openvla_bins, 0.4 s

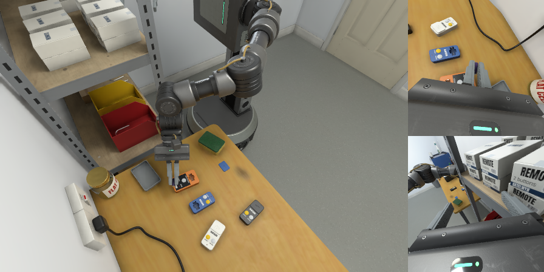R -246 -481 826, 9 94 -33, -99 7 -7, 110. L -102 149 734, 2 100 9, -100 2 -5, 8. Camera 772, 1 -57 -82

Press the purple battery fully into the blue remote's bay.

128 128 128 128 128 128 255 151 139 131 130 96 80 0
